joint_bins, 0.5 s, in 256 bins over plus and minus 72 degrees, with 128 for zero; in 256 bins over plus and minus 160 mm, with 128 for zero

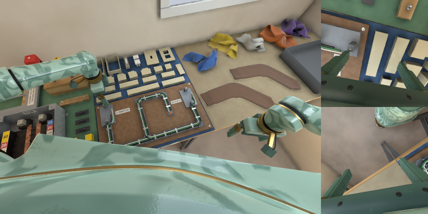R joints 58 71 -94 129 -146 83 -140, 277 -299 114, -1 0 -100, 0 100 0, 110. L joints 50 53 -75 89 90 -84 -3, 421 333 57, -1 0 -100, 91 43 -1, 110. Torso joints 469. Base. Camera 91 8 646, 45 6 -89, 14 -99 0

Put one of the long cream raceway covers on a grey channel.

128 128 128 128 128 128 128 255 128 128 128 127 127 129 127 162 128 128 128 128
